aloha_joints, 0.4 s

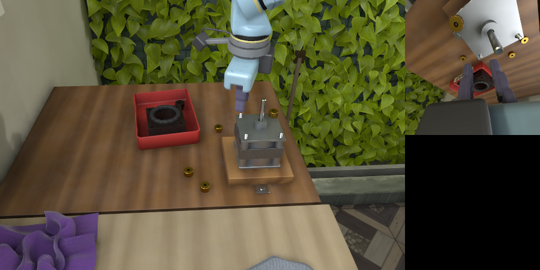R joints -2 51 -62 94 27 77 107, 508 -305 129, 0 -1 -100, 36 93 -1, 26. Torso joints 462. Camera 618 214 463, -5 -77 -63, -100 6 1
[-0.038, 0.896, -1.076, 1.644, 0.477, 1.341, 1.866, 0.36, 0.462]

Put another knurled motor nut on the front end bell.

[0.085, 0.862, -0.770, 1.497, 0.318, 1.237, 1.207, 0.36, 0.462]
